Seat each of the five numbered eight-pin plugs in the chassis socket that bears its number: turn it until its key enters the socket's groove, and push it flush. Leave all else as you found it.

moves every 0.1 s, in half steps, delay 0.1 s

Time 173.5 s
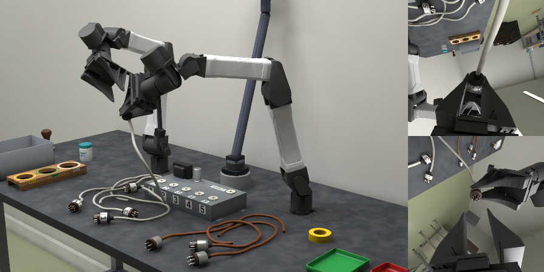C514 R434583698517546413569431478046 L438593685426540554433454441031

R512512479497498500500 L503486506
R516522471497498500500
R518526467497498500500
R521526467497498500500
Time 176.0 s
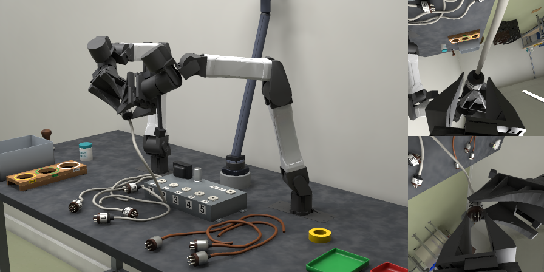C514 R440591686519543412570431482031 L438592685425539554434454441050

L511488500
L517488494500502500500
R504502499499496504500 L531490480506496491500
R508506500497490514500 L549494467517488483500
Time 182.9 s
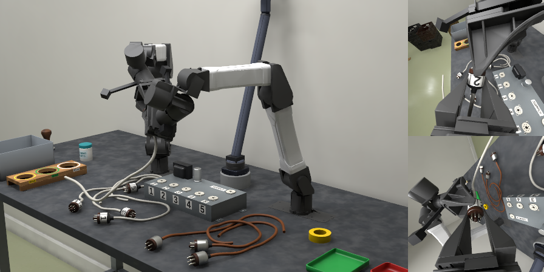C514 R458592685546549426474587541031 L456595684444549567582541539032

R503488500460482487500 L503492506540520522500
R501486501462482488500 L501490504539520521500
R504482501467484491500 L504488504531516516500
R506480503473488493500 L504488504524512512490
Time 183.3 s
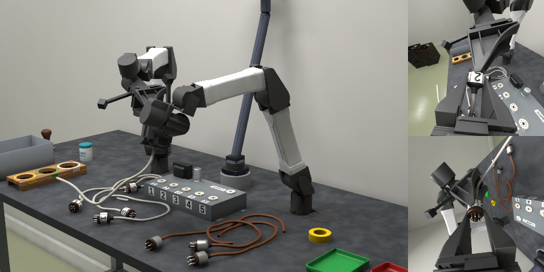C514 R457593685556529423481596522031 L456595684448526581582541540032

L506488506516510510490
R509478503486492503500 L507490501510506504490
L507490501
hold
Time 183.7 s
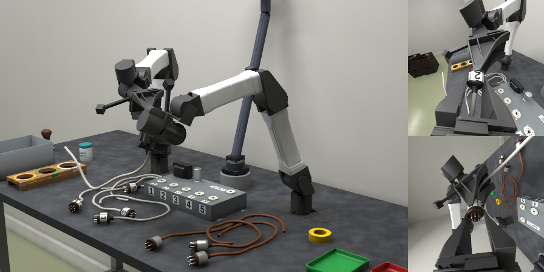C514 R457594685559522422484598515031 L456595684450517585581543540031

hold
hold
hold
hold
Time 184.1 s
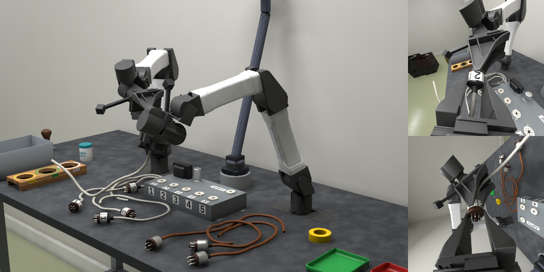C514 R457594685559522423484598515031 L455595685450517585581543540031

hold
hold
hold
hold
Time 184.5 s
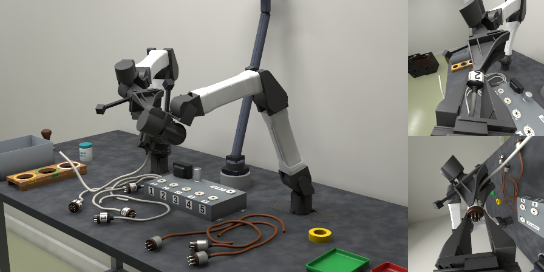C514 R457594685559522423484598515031 L455595685450517585581543540031

R509476503489494503510
R509476503489494503508
R507478504489494503500
hold
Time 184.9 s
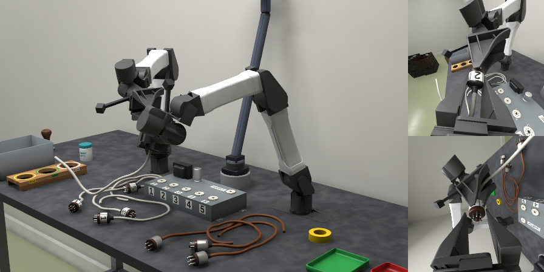C514 R457593685560521422483598513040 L456595685450517585581542540031

R507486501
hold
R503488503
R501488504 L503496500
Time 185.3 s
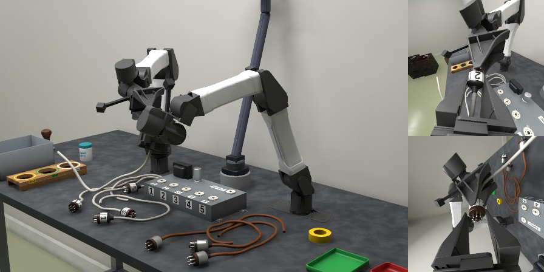C514 R458592685560520423483598512039 L456594685450516585581542540031

R500490506496498501500 L504498496
R493492510 L504502493501502501500
R483494514499502501500 L503506486497500503500
R464496523503508500500 L504516479489500503500
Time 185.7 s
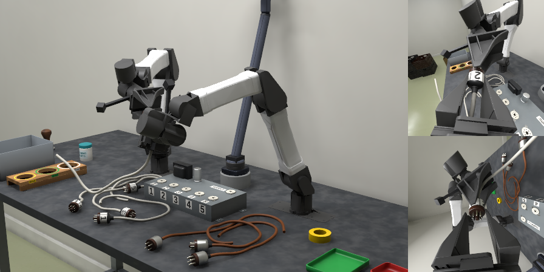C514 R457592686561520423483598512039 L456595684451515586582541539031

R444500529507514498500 L507530481475502503500
R427500527508520497500 L507552510449512509500
R418500518508526497500 L506570542428522514500
R415498516507528498500 L504572551418528518500
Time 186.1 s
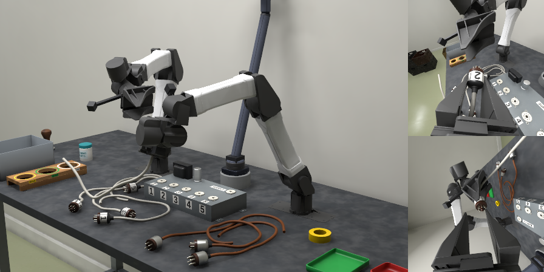C514 R447593690554523419486597518039 L458602683454530583583548528031

R414498517507530498500 L501570548414532520500
R413500521507530496500 L502560535415536521500
R411500526507532496500 L503552523415538521500
R413500530507532496500 L503538508417540523500
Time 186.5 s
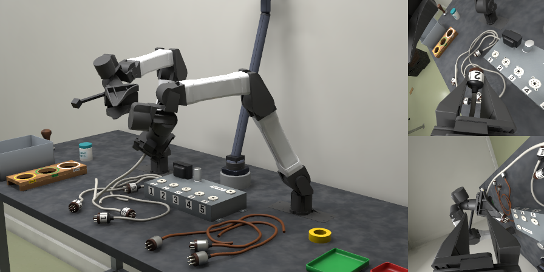C514 R428593695535527410493596526039 L459619692466573559576558471031

R419500532507530496500 L501528499417540523500
R421502538508530494500 L498512490418542521500
R420502545508532494500 L498502490418542518500
R422502549508532494500 L499496501418540518500
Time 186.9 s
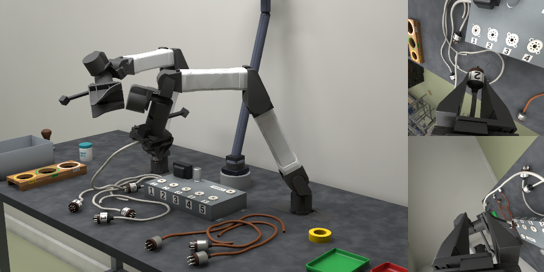C514 R414594701518531407501595531039 L460626692468592525559539429031

R424502549507532493500 L505504521424536515500
R430502552507530493500 L518530551451524511500
R434502556506530494500 L532554573476512507500
R442502555506528494500 L544562576
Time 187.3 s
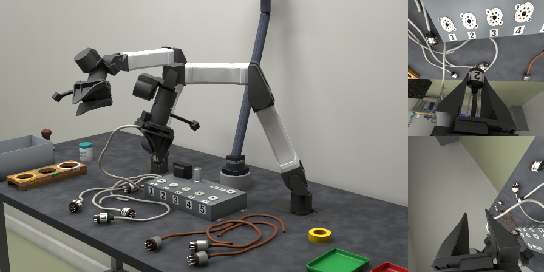C514 R399594711499535406512593535039 L462630696462592487536502407031

R450504549506526494500 L544554564
R464502537504518496500 L533536546
R478502526501512499500 L522518529
R487502513 L509506517
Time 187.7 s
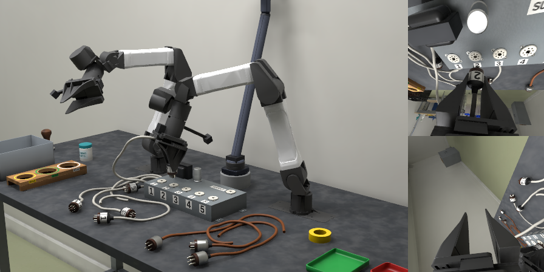C514 R389595720485539409521591535039 L471642708461591484535499406031

hold
hold
hold
hold
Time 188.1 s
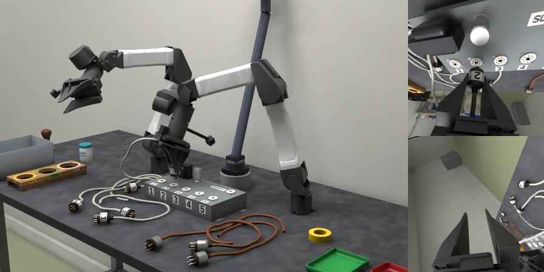C514 R387595722483539409522591535039 L472643710461591485535499406031

hold
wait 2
L496504501499502504500
L493512502
L493514502
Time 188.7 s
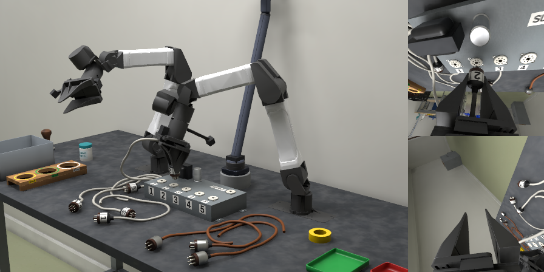C514 R387595722483539409522591535039 L472644710461591484534499406031

L492510503
L493508502
hold
L497502503499502501500
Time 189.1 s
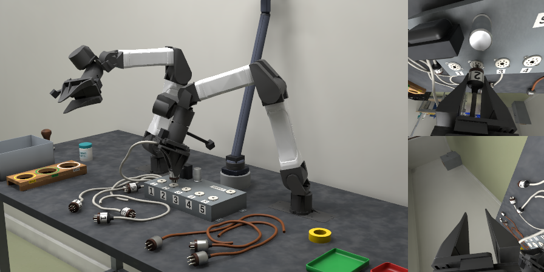C514 R387595722483539409522591535039 L471646710460590484534499406031

hold
hold
L494506500
L493510499
L493510502
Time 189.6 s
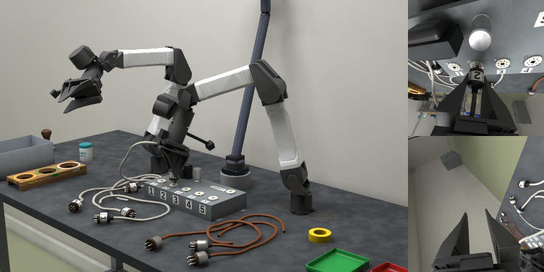C514 R387595722483539409522591535039 L471647710460590484534499406031

L496508501499500501500
L504514501499496496500
L514524497498492490500
L521534495497498486500
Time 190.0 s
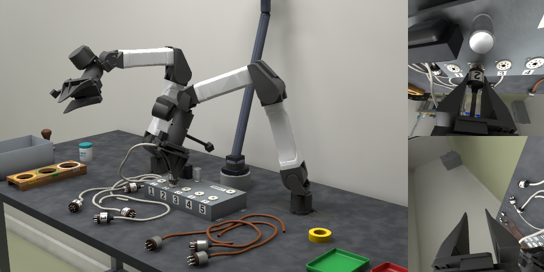C514 R387595722483539409522591535039 L471648710460590483535498406031

L528544494495506482500
L532548492495510479500
L534550494495512479500
L535552495495504479500
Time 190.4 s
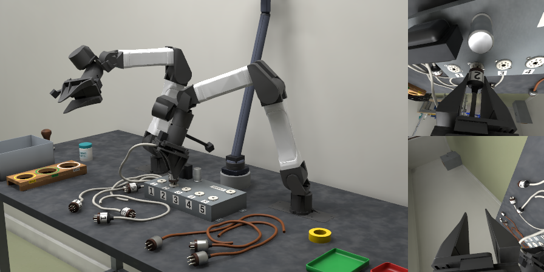C514 R387595722483539409522591535039 L471649710460590484532498405031

L534548494495498479500
hold
hold
L545562491495504470500
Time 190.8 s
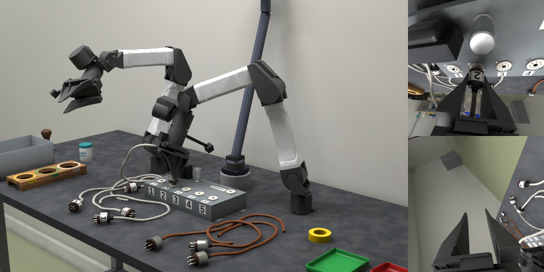C514 R387595722483539409522591535039 L471649710460590484535498406031

L558578486494504463500
L579598485492506453500
L601616478489506442500
L623632474488506432500
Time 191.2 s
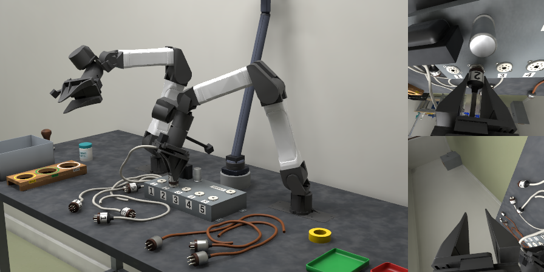C514 R387595722483539409522591535039 L471650710461591484535498406031

L642648471486508422500
L655654466483508417500
L665660459483506414500
L666652460486506411500
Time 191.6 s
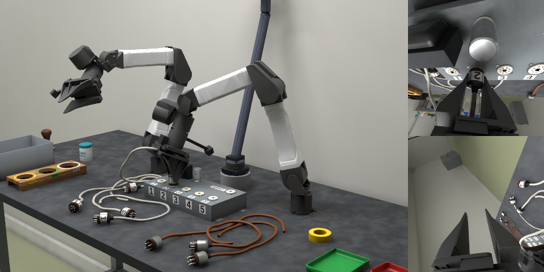C514 R387595722483539409522591535039 L472654710463591483535498407031

L669650466489506408500
L669648466489506405500
L669646466486506403500
L668646465481506404500
L668646462481506407500
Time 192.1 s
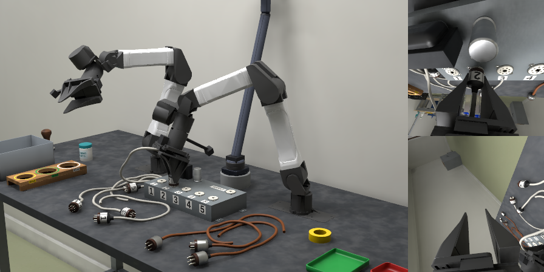C514 R387595722483539409522591535039 L472654710463592483535497407031

L678652460483506406500
L676652462486506408500
L630620470489506431500
L575580480492506456500
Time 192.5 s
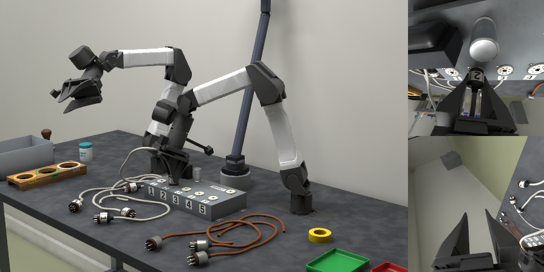C514 R387595722483539409522591535039 L472654710463591483535497407031

L530536490495506482500
L496500496499506501500
L468462502502504518500
L446428507503504534500
L442420508505504535500
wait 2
L472464503502506518510
L496498499497508503508
L500504497497508500500
R500502500500502497514 L499504496
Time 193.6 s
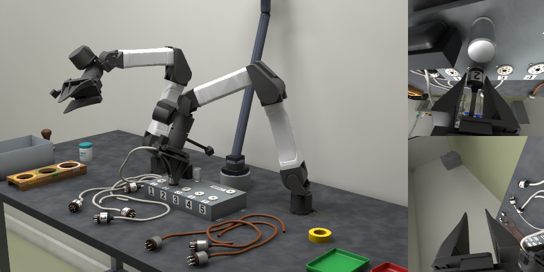C514 R387595722483539409522591535039 L471651710460590484534498406039

R500502500500502494500 L500502500
R497504500501504493500 L504496499500500500500
R496508493501504487500 L511492500
R493514490504510479500 L518480504
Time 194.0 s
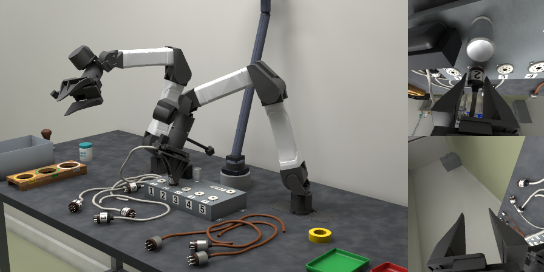C514 R387596722483540410526590535053 L471650710459590484533499406039

R494528480508520457500 L529452514500502500500
R497544469512530439500 L536422518501508501500
R502556460514538428500 L530396521501516504500
R511560460519546423500 L522382521502524507500
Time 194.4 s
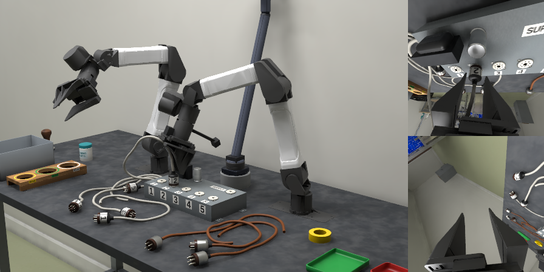C514 R386601718483548414553578534053 L476642713459590486531499405039

R519560457521552423500 L524374521503530508500
R525558454521556429500 L536378515502530507500
R533558451524560432500 L543390508500528506500
R542558448526566436500 L540404502500524506500
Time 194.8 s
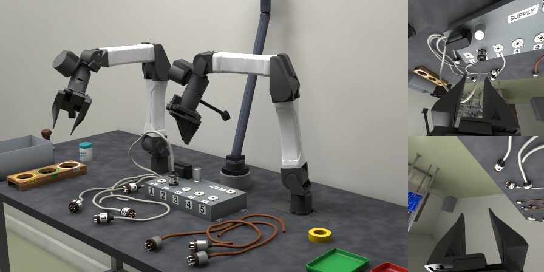C514 R389613709486567427592536515053 L481619716453588495513501401039

R550558443529570444500 L532432498501518504500
R557558435529576450500 L523456500500512503500
R563558432529580458500 L513478501
R567560434529584467500
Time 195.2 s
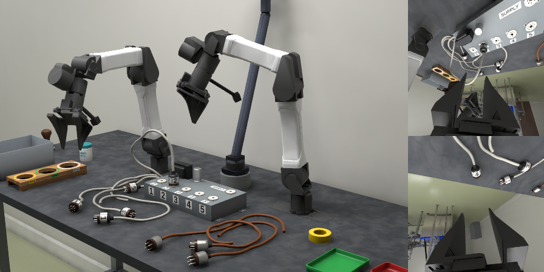C514 R398624698486584448596498471053 L487605716451587501500501400039

R570564431527584478500 L503494500501502501500
R570566428522582488500
R572568428518584498500
R572566434513580507500
